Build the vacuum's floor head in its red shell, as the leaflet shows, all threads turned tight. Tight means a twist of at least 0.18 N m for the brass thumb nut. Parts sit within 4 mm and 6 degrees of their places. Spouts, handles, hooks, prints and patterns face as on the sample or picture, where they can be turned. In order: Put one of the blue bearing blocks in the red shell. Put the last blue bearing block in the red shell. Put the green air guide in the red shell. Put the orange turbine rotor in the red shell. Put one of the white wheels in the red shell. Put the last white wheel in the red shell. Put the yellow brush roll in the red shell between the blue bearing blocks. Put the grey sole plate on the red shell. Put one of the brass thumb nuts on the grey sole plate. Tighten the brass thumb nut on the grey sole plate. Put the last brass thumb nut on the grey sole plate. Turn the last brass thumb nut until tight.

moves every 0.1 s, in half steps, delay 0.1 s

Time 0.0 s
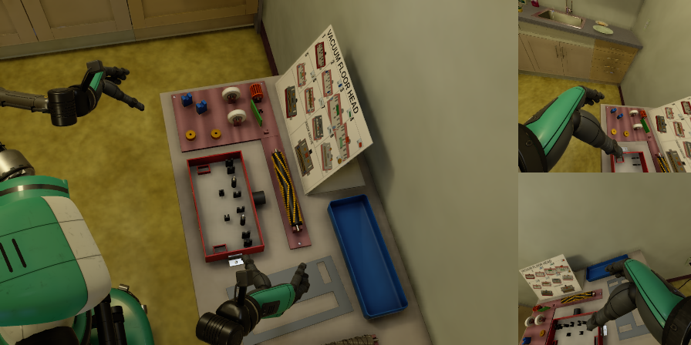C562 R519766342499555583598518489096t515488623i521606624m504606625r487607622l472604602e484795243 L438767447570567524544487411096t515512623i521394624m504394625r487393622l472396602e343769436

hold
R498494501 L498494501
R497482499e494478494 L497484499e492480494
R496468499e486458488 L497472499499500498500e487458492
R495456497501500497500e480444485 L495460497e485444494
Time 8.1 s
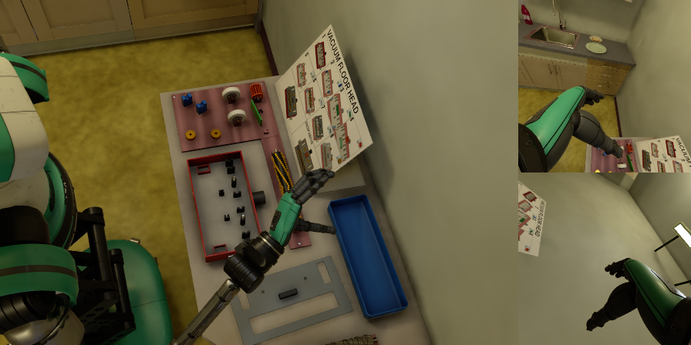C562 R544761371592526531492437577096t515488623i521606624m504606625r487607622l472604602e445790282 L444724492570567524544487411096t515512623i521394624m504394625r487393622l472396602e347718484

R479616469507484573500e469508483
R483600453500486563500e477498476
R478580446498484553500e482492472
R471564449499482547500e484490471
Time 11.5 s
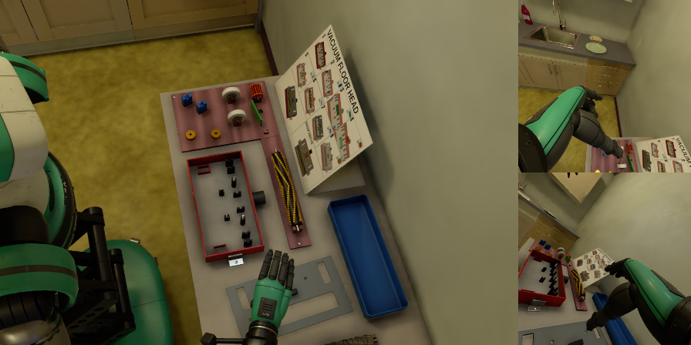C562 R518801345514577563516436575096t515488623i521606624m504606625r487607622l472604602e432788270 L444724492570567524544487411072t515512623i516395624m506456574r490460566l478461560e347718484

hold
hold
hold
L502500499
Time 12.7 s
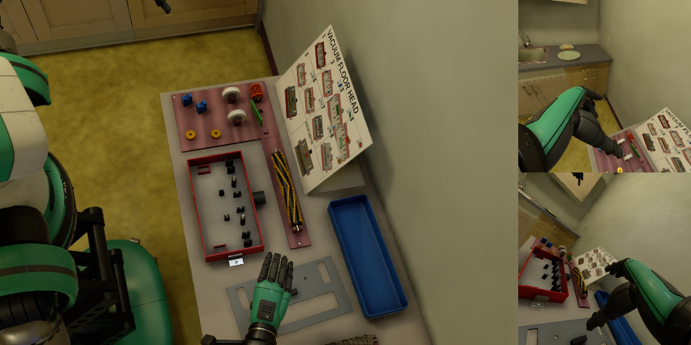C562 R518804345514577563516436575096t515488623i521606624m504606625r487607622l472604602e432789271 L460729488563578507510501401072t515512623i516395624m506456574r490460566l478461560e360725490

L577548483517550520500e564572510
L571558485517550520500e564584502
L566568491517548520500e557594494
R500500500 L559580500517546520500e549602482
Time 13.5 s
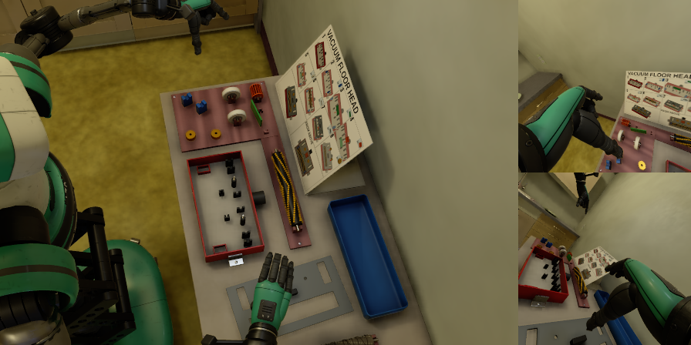C562 R518804345514577563517436575096t515488623i521606624m504606625r487607622l472604602e432789271 L484762485533594493443514419072t515512623i516395624m506456574r490460566l478461560e383764487

L496624520512522523500e496592436
L485622518512520523500e490580436
L475616514509518522500e484568438
L470606512507514521500e483556442
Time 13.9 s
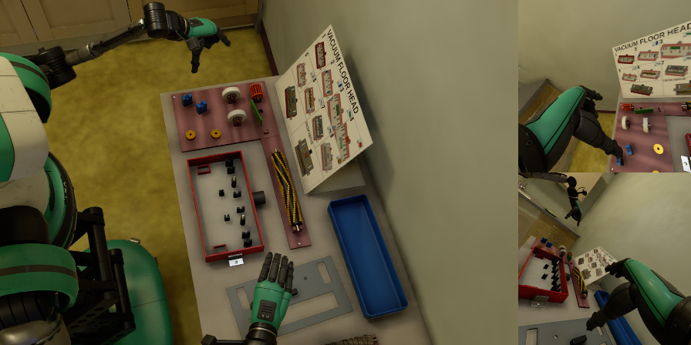C562 R518804345514577563517436575096t515488623i521606624m504606625r487607622l472604602e432789271 L482789489515599496427508432072t515512623i516395624m506456574r490460566l478461560e383784474

L471588509506510519500e484542451
L475570506505508515500e488528462
L480546502504506511500e489518474
L488524502e496510487
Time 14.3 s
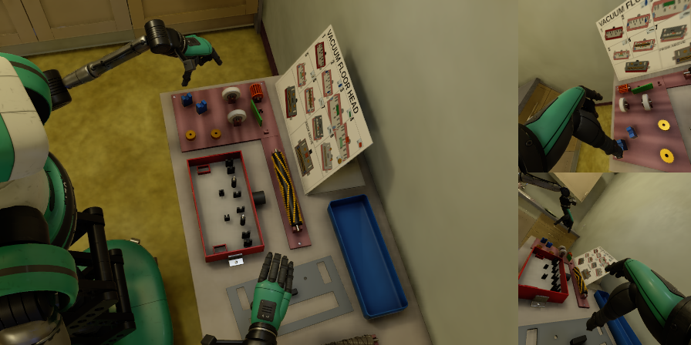C562 R518804345514577563516436575096t515488623i521606624m504606625r487607622l472604602e432789271 L475807491502600499422501438072t515512623i516395624m506456574r490460566l478461560e380793463

L496508499e498504494
hold
hold
hold
L500538500t500496501i500503501
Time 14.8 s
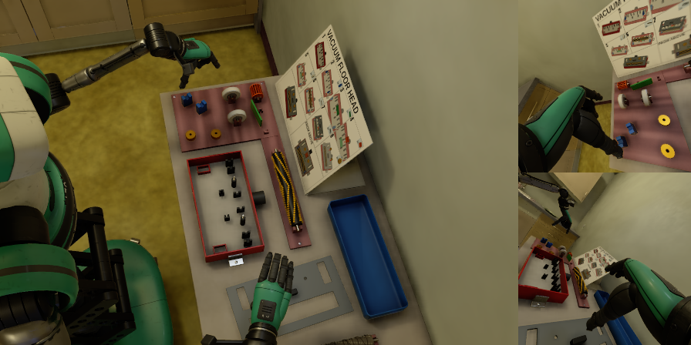C562 R518804345514577563516436575096t515488623i521606624m504606625r487607622l472604602e432789271 L474809491500600500421500438072t515512623i516395624m506456574r490460566l478461560e379795461

L501574502t500491501i499509501
L500582500t500489501i500511501
L500568500t500487500i500512500
L500550500t500488500i500513500
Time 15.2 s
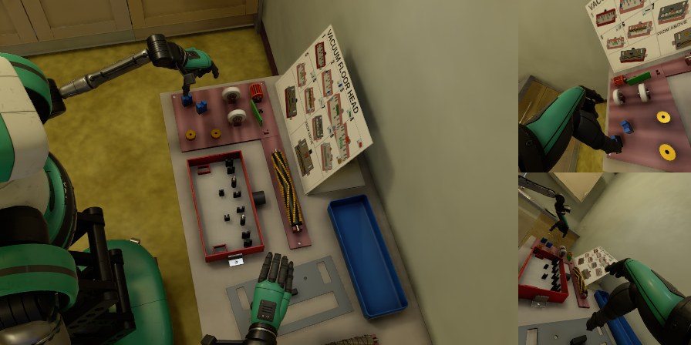C562 R518804345514577563517436575096t515488623i521606624m504606625r487607622l472604602e432789271 L474823491500600500421500438057t515502624i515405625m506456574r490460566l478461560e375797457

L500532500t500487500i500513500
L500516500t500486500i500513500
Lt500493500i500505500
Lt501480498i501518498m500500498r500499498l501500498
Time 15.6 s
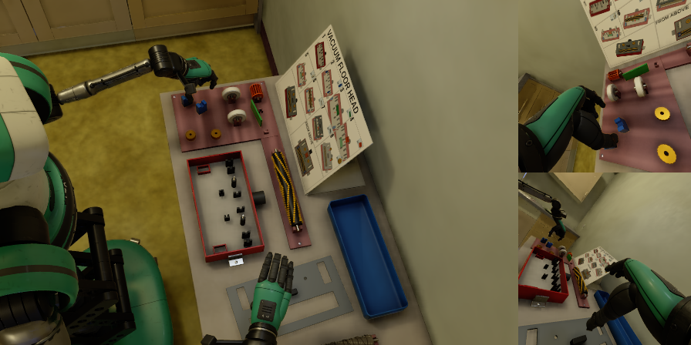C562 R518804345514577563516436575096t515488623i521606624m504606625r487607622l472604602e432789271 L474829491500600500421500438036t515489624i515419625m506456574r490460566l478461560e375798455

Lt500499500i500503500m500500501r500499500l501500500
Lt500498500i500502500m500500501
Li499495501m500500501r500500501
hold
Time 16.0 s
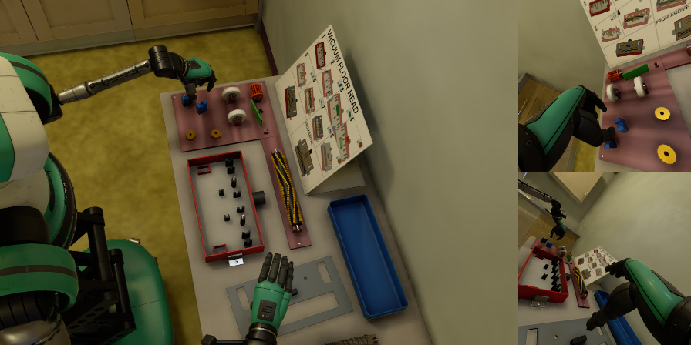C562 R518804345514577563516436575096t515488623i521606624m504606625r487607622l472604602e432789271 L474829491500600500421500438025t515481624i515426625m506457575r490459566l479461560e375798455

L500498500
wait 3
L496520495
L492542490501502502500
L495548491
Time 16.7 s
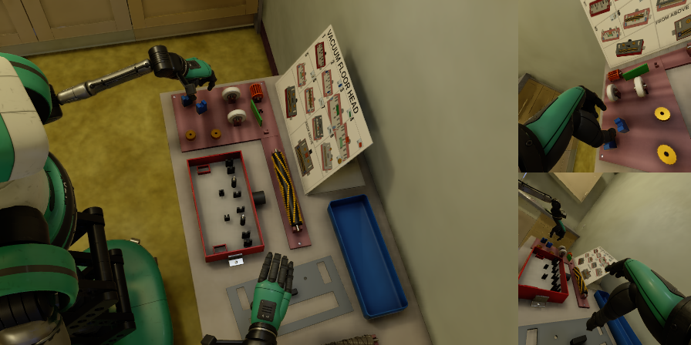C562 R518804345514577563516436575096t515488623i521606624m504606625r487607622l472604602e432789271 L474830491500600500421500438025t515481624i515425625m506457574r490460566l479461560e374798455

L499542496
L499534498
L500526500
L500516500
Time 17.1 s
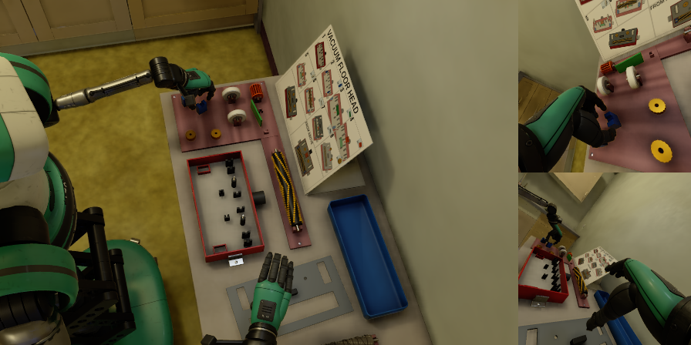C562 R518804345514577563517436575096t515488623i521606624m504606625r487607622l472604602e432789271 L473839490499600500421500439025t515481624i515425625m506457574r490460566l479461560e373799453

L500510500
hold
hold
hold
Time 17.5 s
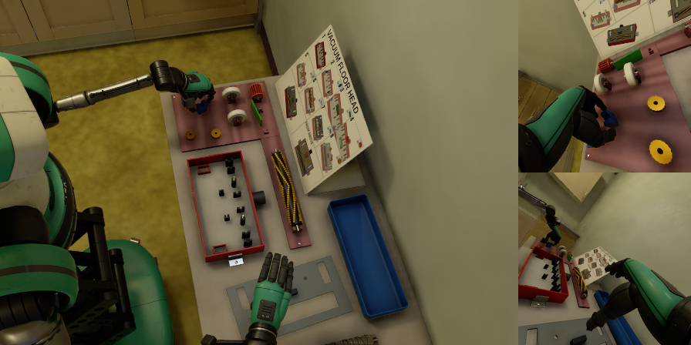C562 R518804345514577563516436575096t515488623i521606624m504606625r487607622l472604602e432789271 L473842490500600500421500439025t515481624i515425625m506457574r490460566l479461560e373799452

Lt500495500i500505500
hold
Li500505500
Lt500496500i500505500
Li500505500
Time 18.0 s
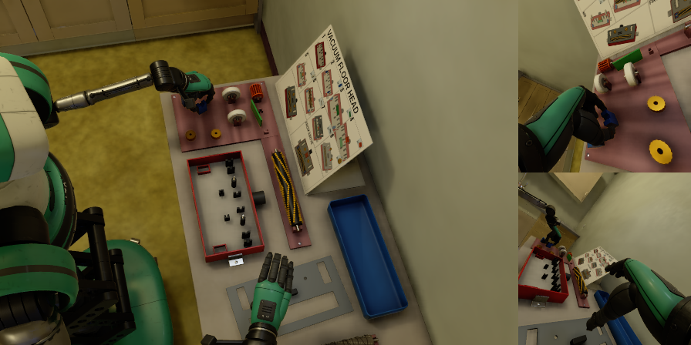C562 R518804345514577563516436575096t515488623i521606624m504606625r487607622l472604602e432789271 L473842490500600500421500439019t516477624i515429625m506457574r490460566l479461560e373799452

Lt500497500i500505500
Lt499496500i500503500
Lt500497499i501504499
Lt500493498i501508498m500500498r500500498l500500498
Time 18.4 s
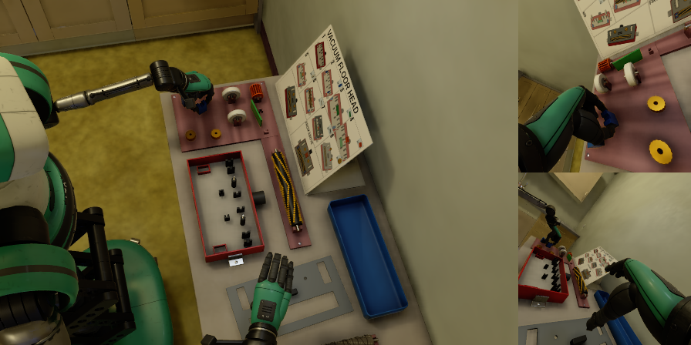C562 R518804345514577563516436575096t515488623i521606624m504606625r487607622l472604602e432789271 L473842490500600500421500439015t515475625i515433626m506457574r490460566l479461560e373799452

Lt501489497i501512496m500500497r500500497
L500500500i501511497m500500497l501500497
Li501511497m500500497r500500497
Lt501489497m500500497r500500497l501500498
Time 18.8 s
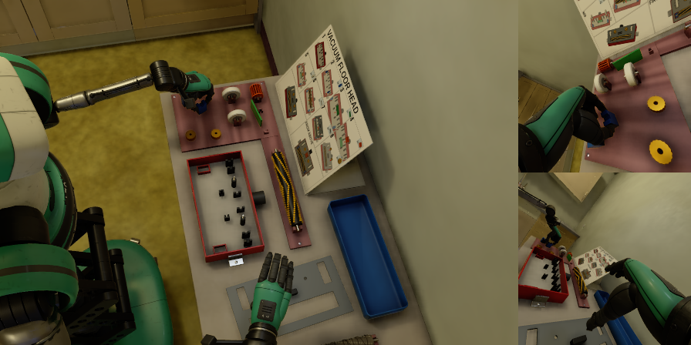C562 R518804345514577563516436575096t515488623i521606624m504606625r487607622l472604602e432789271 L473842490500600500421500439013t515474624i515434625m506456572r490460563l479461558e373799452

Lm500500497l500500498
Lm500500497r500500497l500500498
hold
Lt501489498m500500497r500499497l500499498
L500496500
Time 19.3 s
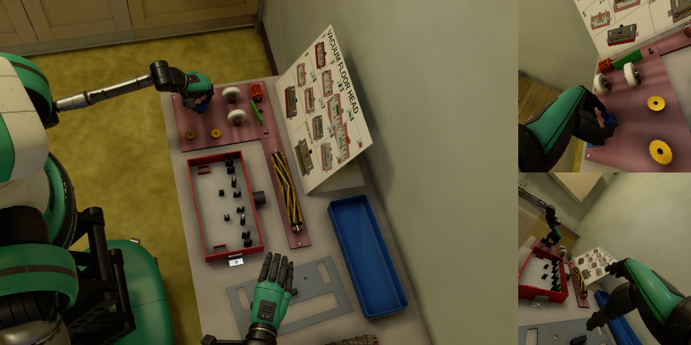C562 R518804345514577563516436575096t515488623i521606624m504606625r487607622l472604602e432789271 L473842490500600500421500439013t515474624i515434625m506456567r490460560l479461554e373799452

L500490500m500500497r500499498l500499498
L500482500
L500476500m500499498r499499498l500499498
L500464500499502498500
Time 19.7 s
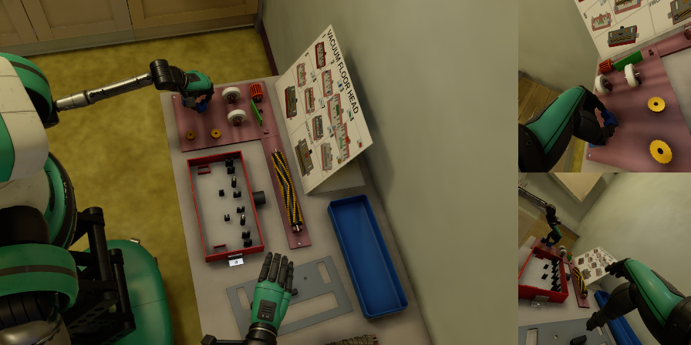C562 R518804345514577563516436575096t515488623i521606624m504606625r487607622l472604602e432789271 L473840490500600500421500439013t515474624i515434625m507456564r490459557l479459552e373799452

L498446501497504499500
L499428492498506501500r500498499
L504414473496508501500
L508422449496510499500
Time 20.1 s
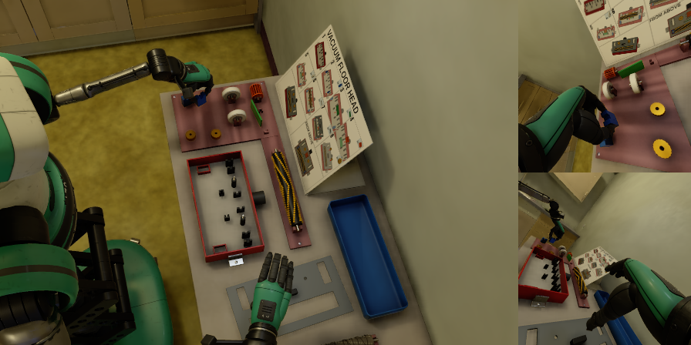C562 R518804345514577563516436575096t515488623i521606624m504606625r487607622l472604602e432789271 L473829489500600499419500441014t515474624i515434625m507455563r490458556l478458551e373798455

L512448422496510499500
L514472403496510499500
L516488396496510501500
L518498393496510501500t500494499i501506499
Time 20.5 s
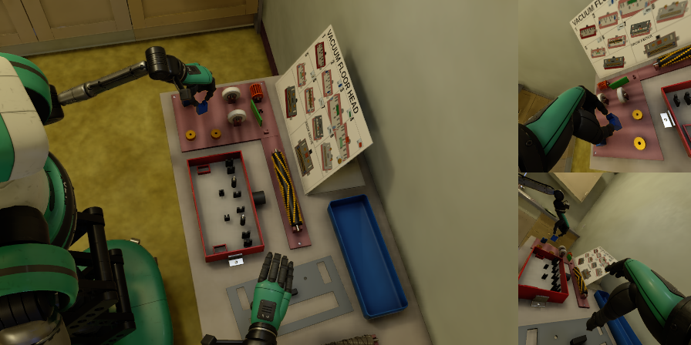C562 R518804345514577563517436575096t515488623i521606624m504606625r487607622l472604602e432789271 L476817474501600496415499447004t516467623i516441623m507455563r490457555l478458551e376798454

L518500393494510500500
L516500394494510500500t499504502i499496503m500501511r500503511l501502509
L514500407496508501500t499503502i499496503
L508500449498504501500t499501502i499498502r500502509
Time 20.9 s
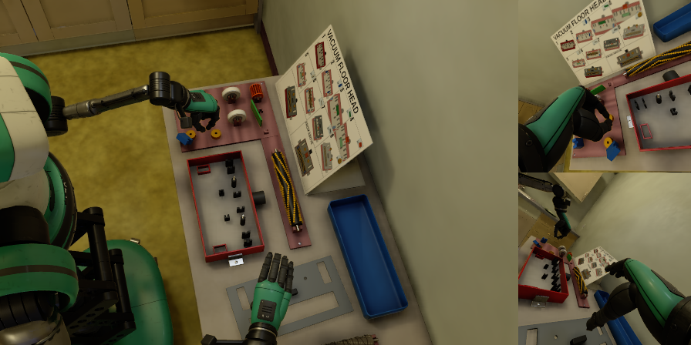C562 R518804345514577563516436575096t515488623i521606624m504606625r487607622l472604602e432789271 L480817450500600493412497454000t516463622i517445623m507456565r490458557l478459552e380801448

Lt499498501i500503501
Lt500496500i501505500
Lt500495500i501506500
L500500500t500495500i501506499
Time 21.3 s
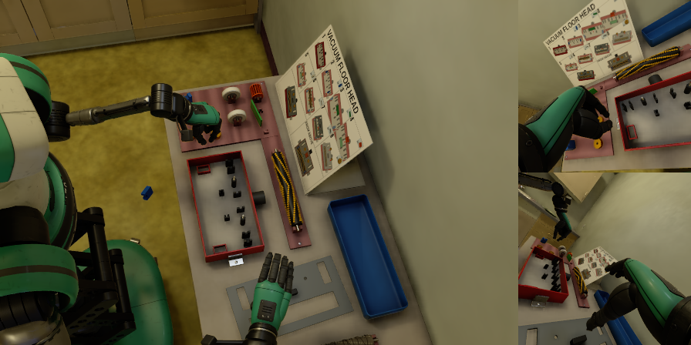C562 R518804345514577563516436575096t515488623i521606624m504606625r487607622l472604602e432789271 L481817444500600492411496455000t515463624i516444626m507457574r490460566l479461560e382802446

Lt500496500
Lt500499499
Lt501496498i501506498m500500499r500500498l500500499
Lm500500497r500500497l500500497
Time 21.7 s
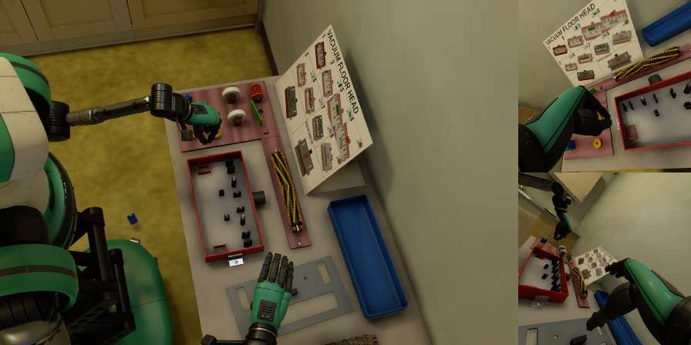C562 R518804345514577563517436575096t515488623i521606624m504606625r487607622l472604602e432789271 L481817444500600492411496455000t515460625i517448626m507456574r490460566l479461560e382802446

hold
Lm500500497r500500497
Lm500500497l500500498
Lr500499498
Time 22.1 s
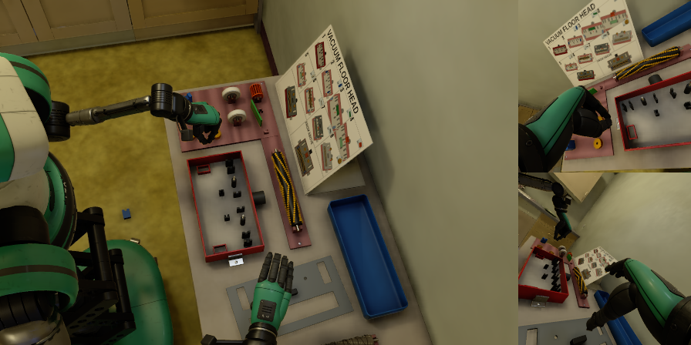C562 R518804345514577563516436575096t515488623i521606624m504606625r487607622l472604602e432789271 L481817444500600492411496455000t515460624i517449625m507456571r490460563l479460557e382802446

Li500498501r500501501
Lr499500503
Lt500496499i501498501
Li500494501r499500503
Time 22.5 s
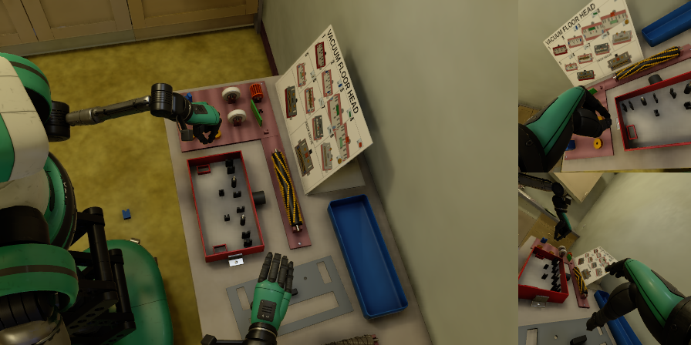C562 R518804345514577563516436575096t515488623i521606624m504606625r487607622l472604602e432789271 L481817444500600492411496455000t515459624i517446626m507456569r490460564l478460556e382802446

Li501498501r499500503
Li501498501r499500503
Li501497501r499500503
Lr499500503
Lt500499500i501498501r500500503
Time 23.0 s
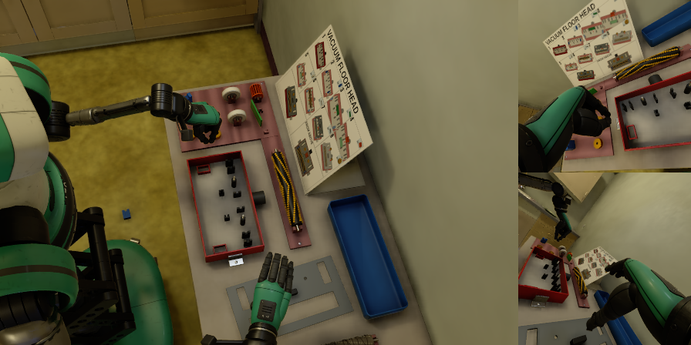C562 R518804345514577563516436575096t515488623i521606624m504606625r487607622l472604602e432789271 L481817444500600492411496455000t515457623i518443627m507456569r489460567l478460556e382802446

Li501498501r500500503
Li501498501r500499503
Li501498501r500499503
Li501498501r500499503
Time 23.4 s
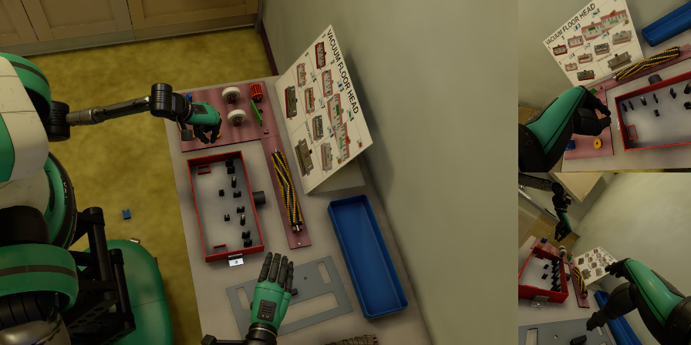C562 R518804345514577563516436575096t515488623i521606624m504606625r487607622l472604602e432789271 L481817444500600492411496455000t515456623i520440628m507456569r488460571l478460556e382802446

Li501498501r500499503
Lr500499503 B497504500
Li500498500r500499503 B493511500
Li500498500r500499503 B487519500
Li500498500r500499503 B483527500
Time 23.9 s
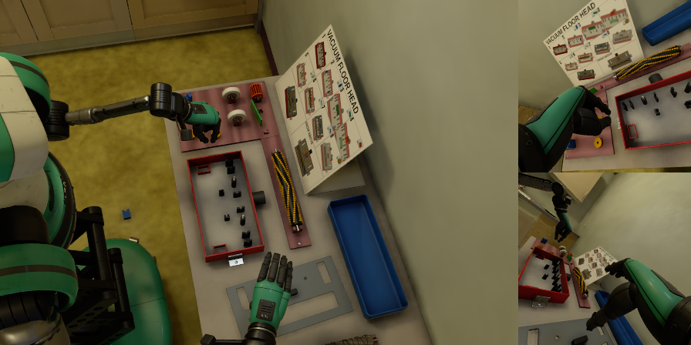C562 R517805346513577563517436575096t515488623i521606624m504606625r487607622l472604602e430789272 L480817445499600492411496455000t515456623i521438628m507456569r489459575l478460556e380802448

Li500497500r500499503 B479533500
Li500496501r500499503 B476537499
Li500495501r500499503 B474539499
Li500496501r500499503 B473540499
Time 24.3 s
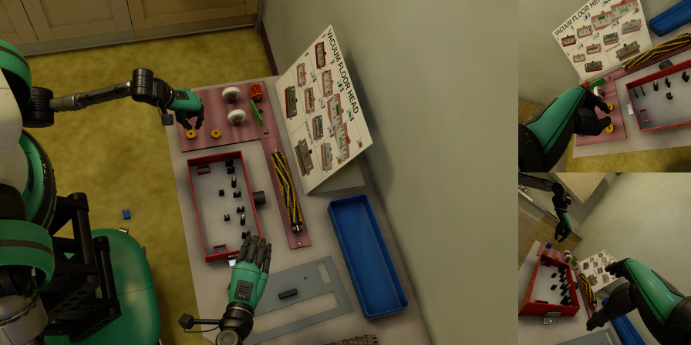C562 R504804357514577563517436575096t515488623i521606624m504606625r487607622l472604602e418789283 L467817456500600492411496455000t515456623i521434628m507456569r489458579l478460555e368802458

Li500498500r500498503 B473539500
Li500498500r500498503 B475537500
Li500498500r500498503 B478534500
Li500498500r500498503 B481529500
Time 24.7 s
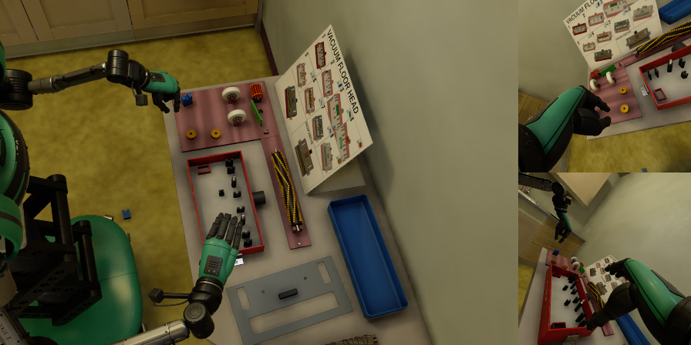C562 R488804370514577563517436575096t515488623i521606624m504606625r487607622l472604602e402789296 L451817469500600492411496455000t515456623i521431629m507456569r489456583l479460555e353802471

Li500498500r500498503 B486522500
Li500498500r500498503 B491515500
Li501498500r500498503 B496507499
Li501497500r500498503
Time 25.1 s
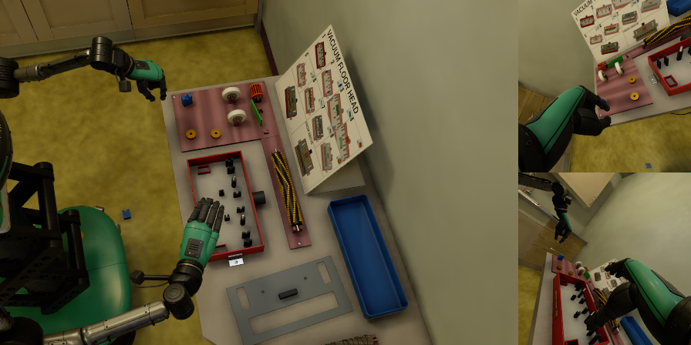C562 R479804378514577562517436575096t515488623i521606624m504606625r487607622l472604602e393789304 L442817477500600492411496455000t515456623i521428629m507456569r489454586l479460555e344802479

Lr500498503
Li500496500r500498503
Li500496500r499498503
Li500496500r499498503
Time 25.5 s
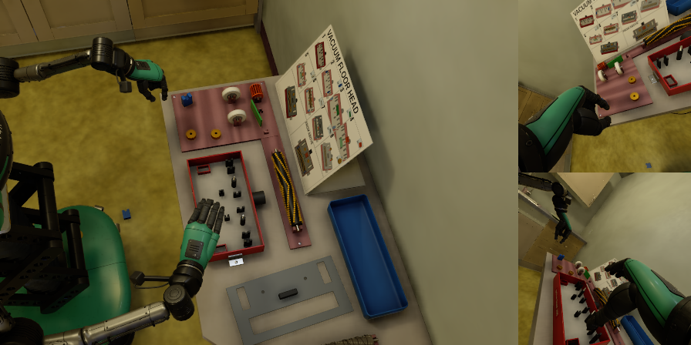C562 R480804378514577563517436575096t515488623i521606624m504606625r487607622l472604602e393789304 L443817476500600492411496455000t515456623i522425629m507456569r488451590l479460555e344802479

Li500496500r500497503
Li500496500r499497503
Lr499497503
Li500497500r500497503
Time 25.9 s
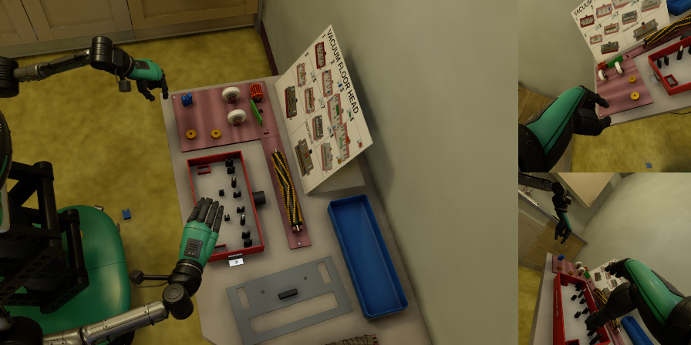C562 R479804378514577562517436575096t515488623i521606624m504606625r487607622l472604602e393789304 L442817477500600492411496455003t515456623i522420629m507456569r488448594l479460555e344802480

L498500501i501489499r500490507
L483502499498496501500r500489507
L461506498495492504500i501492499r500489507
L440516497491486505500i500492498r500488506
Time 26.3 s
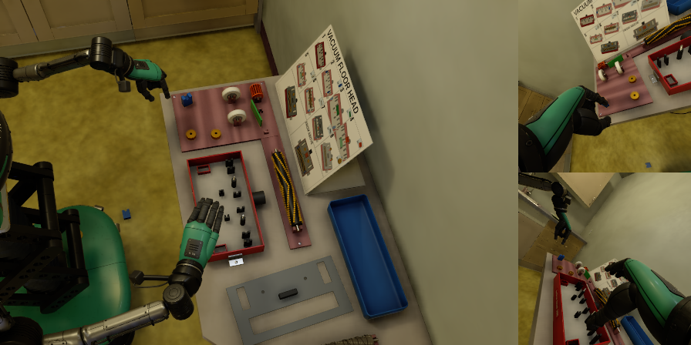C562 R479804378514577563517436575096t515488623i521606624m504606625r487607622l472604602e393789304 L441817477500600491411496455007t515456623i522410628m507456569r487439601l479460555e342802479

L425528495490482508500i500492498r500487505
L418538493488480508500i500492498r500487504
L422546494486480509500i501492498r499486503
L429556494486480509500i501492498r499486502
